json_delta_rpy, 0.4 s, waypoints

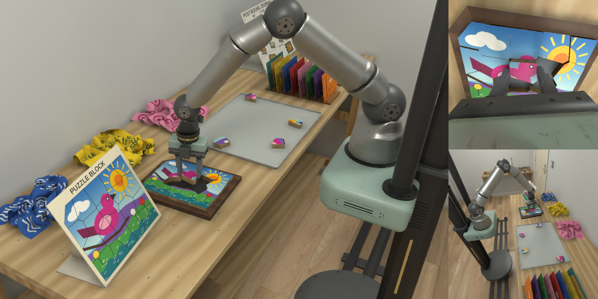R 521 258 844, 0 0 -100, -96 -28 0, 49. Base. Camera -132 1209 1651, 41 -74 -53, -87 -49 1

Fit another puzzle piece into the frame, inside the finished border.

{"arm": {"position": {"x": 1.1, "y": -1.9, "z": -7.0}, "grip": 0.42}}
